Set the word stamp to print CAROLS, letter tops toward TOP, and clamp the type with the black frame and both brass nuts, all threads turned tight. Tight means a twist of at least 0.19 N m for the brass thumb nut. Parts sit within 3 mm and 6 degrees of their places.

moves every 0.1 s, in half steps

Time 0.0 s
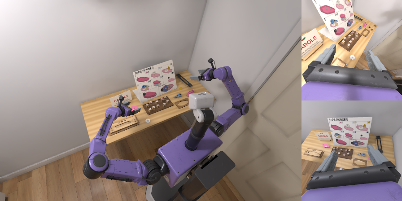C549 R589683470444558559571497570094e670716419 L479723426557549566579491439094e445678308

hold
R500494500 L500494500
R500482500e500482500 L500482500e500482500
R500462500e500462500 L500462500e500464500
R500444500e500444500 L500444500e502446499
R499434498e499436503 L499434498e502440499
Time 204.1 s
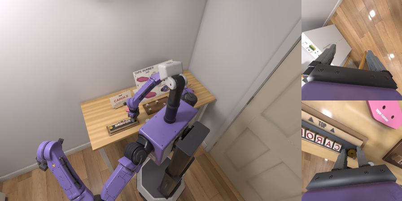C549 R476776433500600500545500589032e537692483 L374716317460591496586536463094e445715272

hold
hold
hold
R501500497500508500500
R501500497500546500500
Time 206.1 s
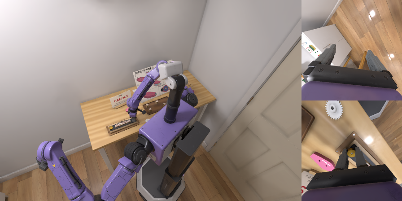C549 R476776433500600500475500403025e529668470 L374716317459591496586536463094e445715272

R499500498500650500500
R499500498500650500500e480452443
R499500498500648500500
R499500498500648500500e480456435
R499500498500648500500
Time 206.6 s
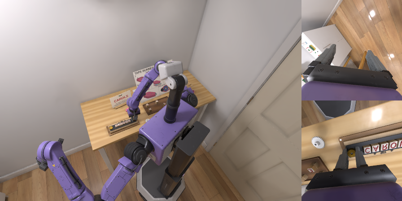C549 R476777433500600499404500471025e525658459 L374716317460591496586536463094e445715272

R500500500502650499500e480462429
R500500500502650499500
R500500500502650499500
R500500500502648499500e483476426
R500500500502640499500
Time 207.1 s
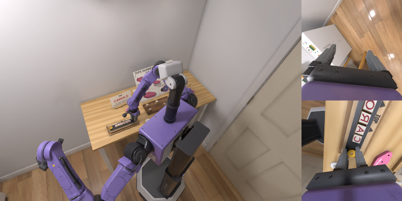C549 R476777433500600500426500567025e521652444 L374716317460591496586536463094e445715272

R500500500500602500500
R500500500500558500500
hold
hold
hold
hold
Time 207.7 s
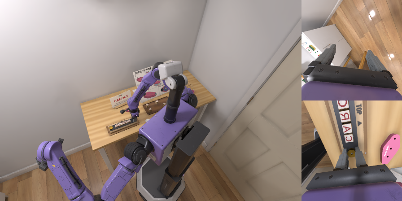C549 R476777433500600500454500589025e520650438 L374716317460591496586536463094e445715272

R502500499500500500510
R502500499500500500507
hold
hold
R500500500500476500500
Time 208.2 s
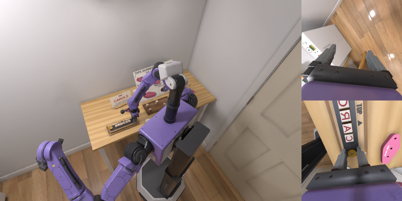C549 R476777433500600500454500589032e520650438 L374716317460591496586536463094e445715272

R500500500500432500500
R500500500500390500500
R501498502500364500500
R501500502500354500500e517522568
R500500500500352500500
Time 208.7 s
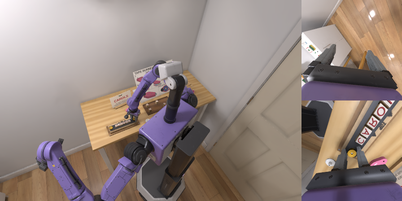C549 R476777433500600500405500531032e522652446 L374716317460591496586536463094e445715272

R500500500500352500500e520534576
R498500501500352500500
R499500503500352500500e521542575
R501500502500352500500
R501500502500352500500e523548566
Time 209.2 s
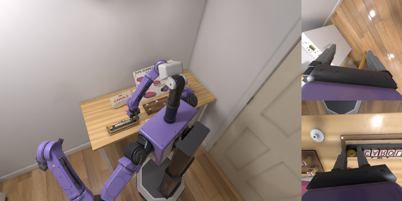C549 R476777433500600500424500434032e525660460 L374716317460591496586536463094e445715272

R500500500500352500500
R500500500500352500500e522552558
R500500500500352500500
R500500500500352500500
R500500500500352500500e520550542
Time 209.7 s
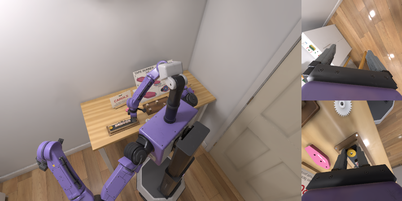C549 R476776433500600500517500401032e529669471 L374716317460591496586536463094e445715272

R500500500500352500500
R501500502500352500500
R501500502500352500500e518548530
R501500502500352500500
R500500500500350500500e517550526
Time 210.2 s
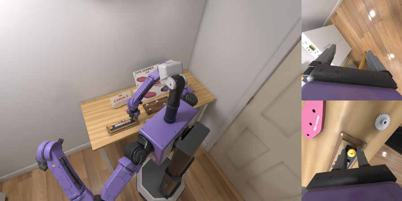C549 R476776433500600500593500463032e533679478 L374716317460591496586536463094e445715272

R500500500500350500500
R500502500500350500500e515544520
R500502500500352500500
R500502500500352500500e511542513
R500500500500352500500
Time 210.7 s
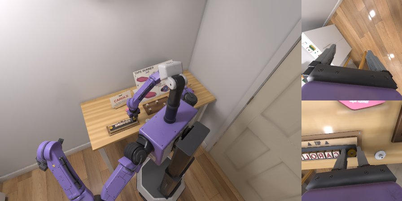C549 R476777433500600500580500561032e535687481 L374716317460591496586536463094e445715272

R500500500500376500500e512536513
R500500500500420500500
hold
R500500500
R500500500500496500468
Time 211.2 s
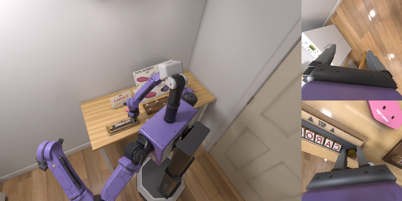C549 R476777433500600500545500589032e537692483 L374716317460591496586536463094e445715272

hold
hold
hold
R501500497498526501500
R501500497498570501500
R501500497498612501500e493470492
